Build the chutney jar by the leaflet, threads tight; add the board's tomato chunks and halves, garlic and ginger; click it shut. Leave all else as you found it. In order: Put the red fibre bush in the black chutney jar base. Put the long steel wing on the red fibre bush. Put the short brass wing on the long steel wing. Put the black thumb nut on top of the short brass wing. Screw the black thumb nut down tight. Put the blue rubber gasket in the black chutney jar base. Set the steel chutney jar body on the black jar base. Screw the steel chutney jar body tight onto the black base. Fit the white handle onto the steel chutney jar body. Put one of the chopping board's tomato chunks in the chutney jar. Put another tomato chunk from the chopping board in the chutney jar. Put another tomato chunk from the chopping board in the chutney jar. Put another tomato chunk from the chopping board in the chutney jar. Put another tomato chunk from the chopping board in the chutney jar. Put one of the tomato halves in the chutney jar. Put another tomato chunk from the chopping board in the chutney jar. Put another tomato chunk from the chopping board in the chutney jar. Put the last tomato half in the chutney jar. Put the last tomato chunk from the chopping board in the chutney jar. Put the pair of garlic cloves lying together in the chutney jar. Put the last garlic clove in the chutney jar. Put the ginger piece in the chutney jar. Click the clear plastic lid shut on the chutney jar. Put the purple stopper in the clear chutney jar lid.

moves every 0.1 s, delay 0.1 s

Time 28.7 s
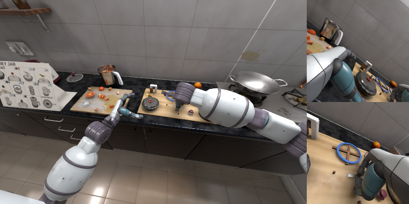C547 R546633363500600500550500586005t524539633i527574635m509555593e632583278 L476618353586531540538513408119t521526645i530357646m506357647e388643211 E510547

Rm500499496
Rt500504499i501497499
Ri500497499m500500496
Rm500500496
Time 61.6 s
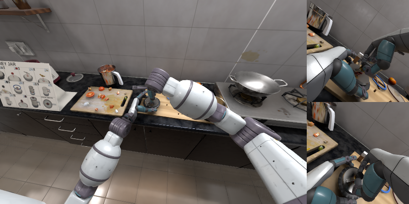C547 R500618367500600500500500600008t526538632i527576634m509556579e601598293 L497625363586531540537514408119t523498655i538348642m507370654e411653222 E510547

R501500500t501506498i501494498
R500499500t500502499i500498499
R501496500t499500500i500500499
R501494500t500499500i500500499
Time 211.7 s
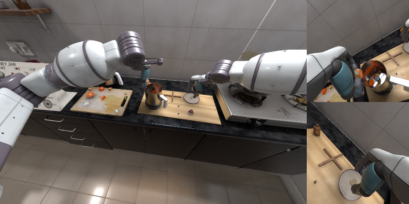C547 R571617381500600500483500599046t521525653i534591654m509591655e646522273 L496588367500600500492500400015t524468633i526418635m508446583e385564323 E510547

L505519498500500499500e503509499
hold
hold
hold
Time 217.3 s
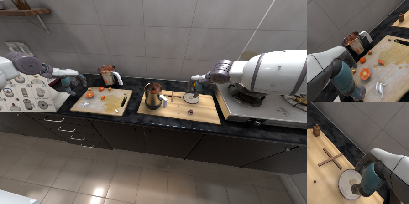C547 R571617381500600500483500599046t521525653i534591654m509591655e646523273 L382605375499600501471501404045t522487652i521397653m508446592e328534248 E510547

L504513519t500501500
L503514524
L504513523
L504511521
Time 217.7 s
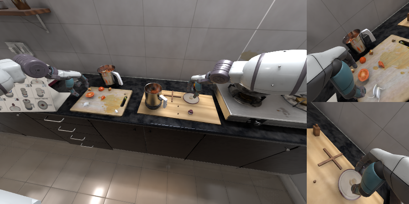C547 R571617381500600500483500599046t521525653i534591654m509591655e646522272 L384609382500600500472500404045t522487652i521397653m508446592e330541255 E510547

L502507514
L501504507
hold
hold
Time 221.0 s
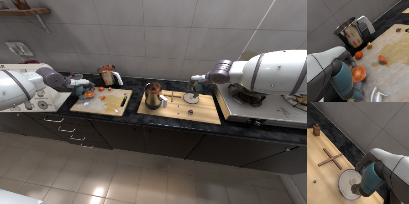C547 R571617381500600500483500599046t521525653i534591654m509591655e646522273 L384627387500600500472500404031t524478638i524408637m508446590e332548261 E510547

Lm500500496
Lm500500496
L500498500i500502499
L500493500m500499497
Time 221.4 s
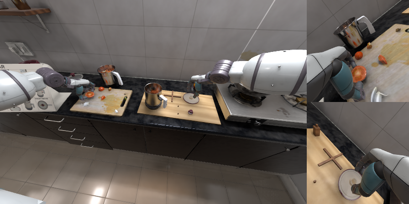C547 R571617381500600500483500599046t521525653i534591654m509591655e646522273 L384627387500600500472500404030t524477637i525408636m509446585e332548261 E510547

L502485500
L507471499t500497498i500503499
L516460497
L535461494e501493505
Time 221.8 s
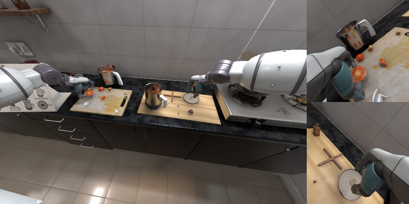C547 R571617381500600500483500599046t521525653i534591654m509591655e646522273 L386619387500600500472500404030t524477636i524409635m508445584e332545260 E510547

L553470491e504499512
L565475490e506508517
L567479489e510514524
L566478489e511515526
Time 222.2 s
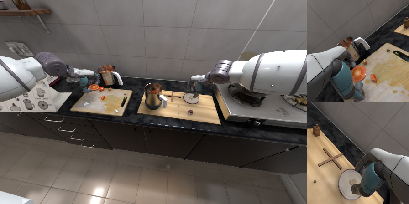C547 R571617381500600500483500599046t521525653i534591654m509591655e646523273 L412605382499600500472500404029t523477635i525409635m508445584e334548267 E510547

L566476489e515515532
L566477489e519516537
L567478489e522516540
L567478489
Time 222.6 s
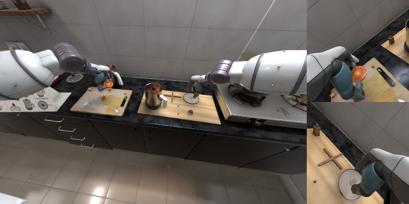C547 R571617381500600500483500599046t521525653i534591654m509591655e646523273 L440596377500600501472501404029t523477635i525409635m508445584e342554282 E510547

L566479489
L566478489
L566479488e541510549
L567484488e546507549
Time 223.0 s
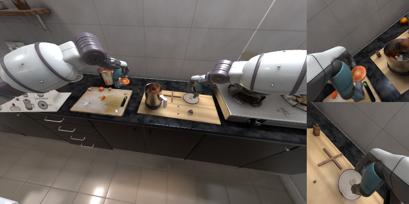C547 R571617381500600500483500599046t521525653i534591654m509591655e646523273 L464588373500600500472500404029t523477635i525409635m508445584e358560302 E510547

L568490488e550508547
L566498488e552510543
L559505490e548511535
L537517494e529513518
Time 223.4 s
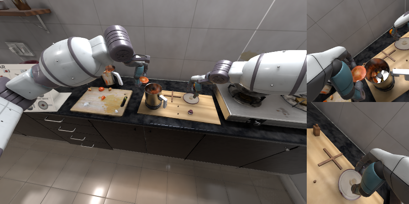C547 R571617381500600500483500599046t521525653i534591654m509591655e646523273 L492585367499600500472500404029t523477635i525409635m508445584e379564319 E510547

L514524497e509513503
L500519499e498509496
hold
hold
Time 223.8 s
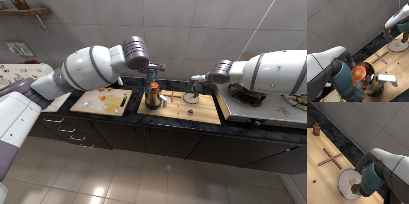C547 R571617382500600500483500599046t521525653i534591654m509591655e646523273 L498592366499600500472500404029t523477635i525409635m508445584e382568320 E510547

hold
hold
L500500500
Lt501499499i500501499
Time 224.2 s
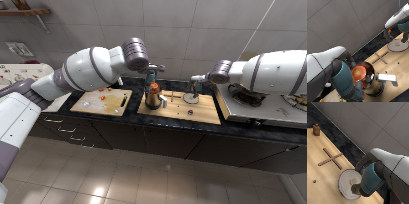C547 R571617381500600500483500599046t521525653i534591654m509591655e646523273 L498592366499600500472500404029t523477635i525409635m508445584e381568320 E510547

L500501500t500501500i500501500
Lt500501501i500499500
L500501500t498501502
L500501500t497501504i500499501
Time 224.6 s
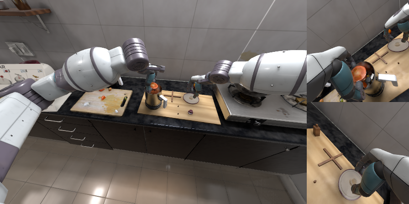C547 R571617381500600500483500599046t521525653i534591654m509591655e646523273 L498593366499600500472500404031t524478636i524408635m508445584e382568320 E510547

Lt499500503i500498502
L491499503t498503507i498495507
L475494508500498500500t499502504i498495508m500500504
L458493512500496500500t499502502m500501507
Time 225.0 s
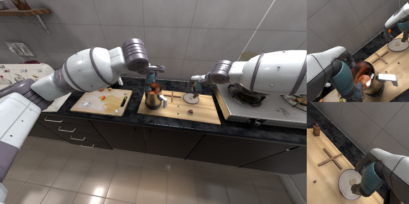C547 R571617381500600500483500599046t521525653i534591654m509591655e646523273 L494592368499600500473500404036t521481643i523403642m508445584e378567318 E510547

L445496515500495500500t500501500m500500507e459490471
L438502517500495500500t501501500m500500505e456488465
L437505516500496500500e457488462
L438507515500497500500t501501500m500500502e460488461
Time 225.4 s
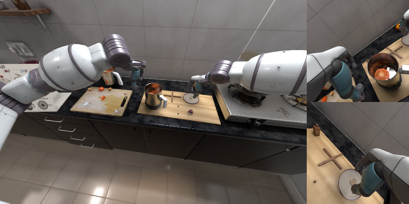C547 R571617381500600500483500599046t521525653i534591654m509591655e646523273 L470592375499600500480500402037t522481643i522402644m508446592e361563304 E510547

L439508514500498500500e463488460
L438508514500497500500e467487461
L438508514500497500500e470485462
L438508514500497500500
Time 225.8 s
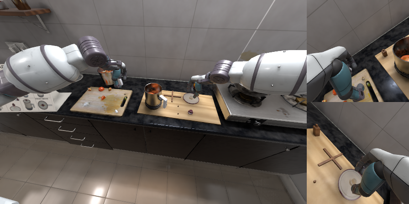C547 R571617381500600500483500599046t521525653i534591654m509591655e646523273 L443595381499600500483500401038t522482643i522402644m508446593e347557288 E510547

L438507514501497500500
L438509514501497500500
L438509514500498500500
L438509513500498500500
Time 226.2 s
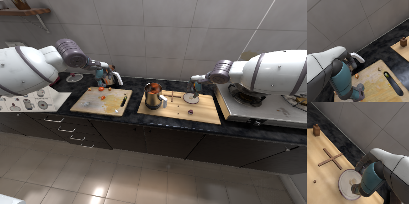C547 R571617381500600500483500599046t521525653i534591654m509591655e646523273 L417598387500600500487500401038t522482643i522402644m508446593e338551275 E510547

L438508514500497500500
L438508514500497500500
L438508514501497500500
L444511515501497501500
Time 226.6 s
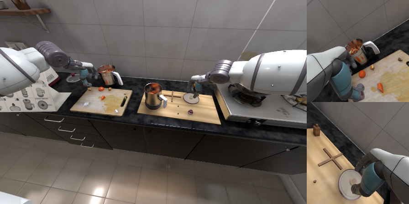C547 R571617381500600500483500599046t521525653i534591654m509591655e646523273 L391602393500600500490500400038t522482643i522402644m508446593e334547266 E510547

L454516517
L468523520e503504507
L482529523500499500500
L493525520
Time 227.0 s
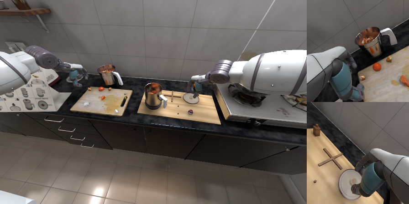C547 R571617381500600500483500599046t521525653i534591654m509591655e646523273 L377609400500600500492500400038t522482643i522402644m508446593e335549269 E510547

L499516512
L499505504
L500501500501500501500
hold
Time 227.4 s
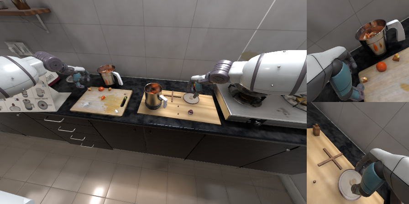C547 R571617381500600500483500599046t521525653i534591654m509591655e646523273 L375615405500600500493500400038t522482643i522402644m508446593e336552271 E510547

hold
hold
Lt501496494i501504494
L500501500t502493491i502507491
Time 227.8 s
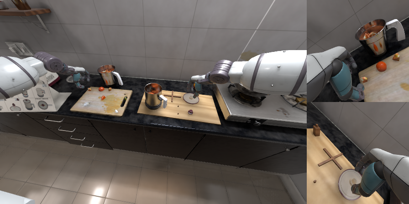C547 R571617381500600500483500599046t521525653i534591654m509591655e646523273 L376615405500600501493501400036t522481642i523403643m508446593e336552271 E510547

L499502500t502490492
Lt501496495i501504496
L499502501t500498498i500503499
Li500503500
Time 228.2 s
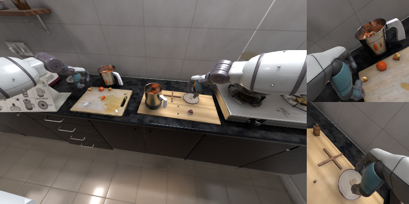C547 R571617381500600500483500599046t521525653i534591654m509591655e646523273 L375615405500600501493501400025t524473633i525410635m508446593e336552271 E510547

L500502500t500499500
L499503500t500498500
L499510500i500502499m500500499
L499517500t500499500i500501500m500500501
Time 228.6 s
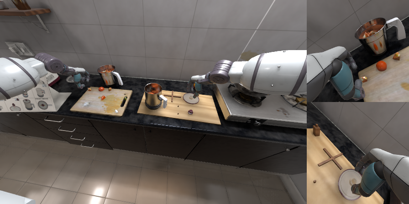C547 R571617381500600500483500599046t521525653i534591654m509591655e646523273 L375617405500600501493501400023t524472633i525412635m508446593e337552271 E510547

L500521500m500500501
L500522500m500500501
L500523500
L500521500
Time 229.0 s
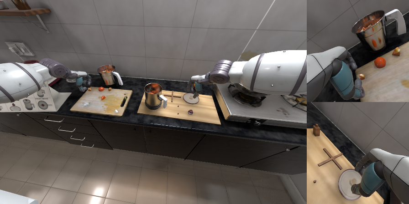C547 R571617381500600500483500599046t521525653i534591654m509591655e646523273 L375627405500600500493500400022t524472633i525413635m508446593e337555272 E510547

L500517500
L500513500
L500507500
hold
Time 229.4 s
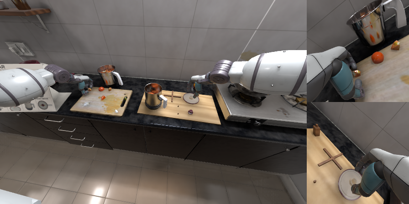C547 R571617381500600500483500599046t521525653i534591654m509591655e646523273 L375632405500600501493501400022t524472633i525413635m508446593e338557272 E510547

Li500499500
hold
Lt500498500i500501500
Lt500495500i500504501
hold
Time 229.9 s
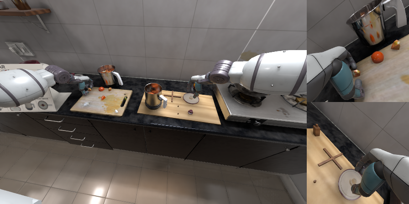C547 R571617381500600500483500599046t521525653i534591654m509591655e646523273 L375632405500600501493501400020t524470633i525414634m508446593e338557272 E510547

Li500504501
Lt500498500i500504500
Li500505500
Lt500498500
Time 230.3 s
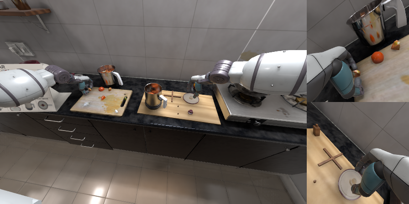C547 R571617381500600500483500599046t521525653i534591654m509591655e646523273 L375632405500600501493501400013t524466633i526419635m508446593e338557272 E510547

Lt500497500i500504501
Lt500497500i500504501
Lt500497500i500504501
Lt500497500i500505500
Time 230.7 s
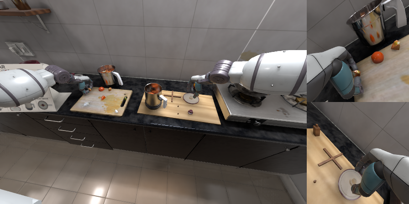C547 R571617381500600500483500599046t521525653i534591654m509591655e646523273 L375632405500600501493501400007t524463633i526424635m508446593e338557272 E510547

Lt500497500i500505500
Lt500497500i500505500
Lt500496500i500504501
Lt500500499i500500499m500500499
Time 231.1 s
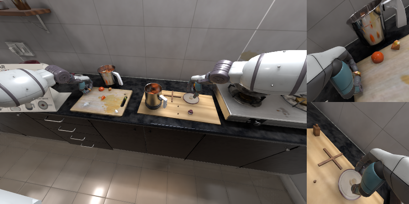C547 R571617381500600500483500599046t521525653i534591654m509591655e646523273 L375632405500600501493501400003t524461634i527428635m508446593e338557272 E510547

Lt500499498i500501499m500500496
hold
Lt500497499i500503500m500500496
Lm500500496
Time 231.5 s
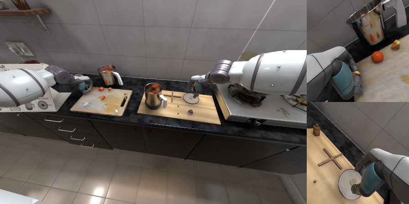C547 R571617381500600500483500599046t521525653i534591654m509591655e646523273 L375632405500600501493501400004t524461632i527428634m509446589e338557272 E510547

Lm500500496
L500500500m500500496
L500494500m500500497
L502486499t501497499m500500497
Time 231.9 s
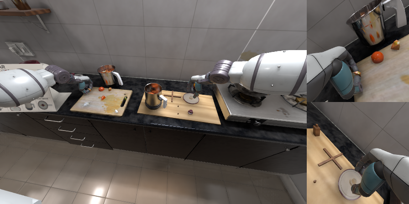C547 R571617381500600500483500599046t521525653i534591654m509591655e646523273 L375631405500600501493500400002t524460633i527429635m509445584e338557272 E510547

L507471498
L515461496
L534463490e498489499
L552472484
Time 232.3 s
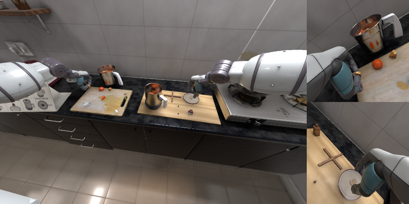C547 R571617381500600500483500599046t521525653i534591654m509591655e646523273 L385617402499600501493501400002t524460633i527429635m509445583e337553271 E510547

L562477482
L564479481
L564480481i500503499
L565480481e510506519
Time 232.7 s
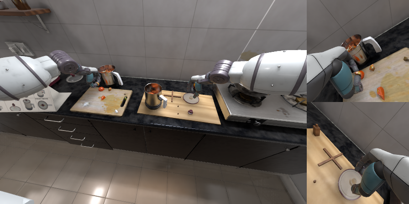C547 R571617381500600500483500599046t521525653i534591654m509591655e646523273 L408609394499600501493501400002t524460633i527429635m509446583e339554275 E510547

L565480481e513506524
L565480481
L565481481
L565480481
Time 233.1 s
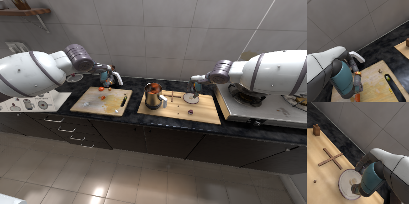C547 R571617381500600500483500599046t521525653i534591654m509591655e646522273 L436600386499600501493501400002t524460633i527429635m509446583e345558286 E510547

L564480481e527509537
L564480481
L565480481
L566483480
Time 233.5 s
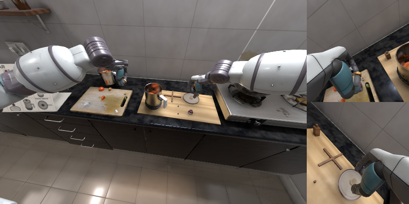C547 R571617381500600500483500599046t521525653i534591654m509591655e646523273 L463592377499600501493501400002t524460633i527429635m509446583e359562303 E510547

L566487480e546507543
L565493480e547507540
L561499481e549507536
L553507483
